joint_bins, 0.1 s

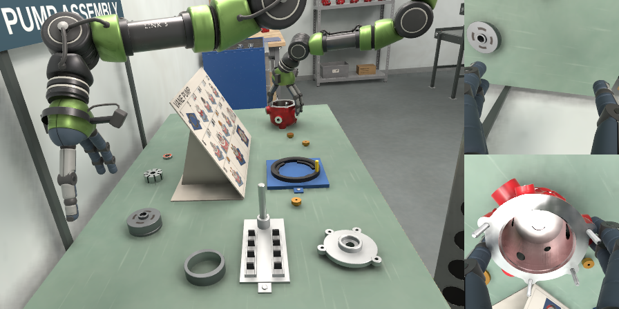R joints -17 4 81 -16 -48 -154, 536 -105 921, 0 0 -100, -100 3 0, 113, tips 0 -67 147, 12 63 147, -12 63 147. L joints 53 38 52 -39 -80 -103, 402 762 1049, 0 0 -100, -60 80 0, 126, tips 0 75 145, 12 -74 147, -12 -74 147. Torso joints 842. Base. Camera -120 1002 1319, 59 -69 -41, -79 -61 -9

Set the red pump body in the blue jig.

128 128 131 129 126 127 197 128 128 128 128 128 128 128 128 128 128 128 128 128 128 128 255 128 128 128 128 128 128 128 128 128 128 128 128 128
